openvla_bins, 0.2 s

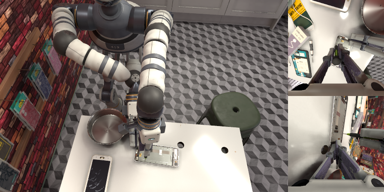R -29 168 769, 4 100 -4, 5 -4 -100, 0. L 8 172 685, -4 71 71, -19 -70 69, 10. Camera 745, 2 -59 -81

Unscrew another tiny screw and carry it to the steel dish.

128 128 128 128 128 128 0 129 128 128 131 69 67 1
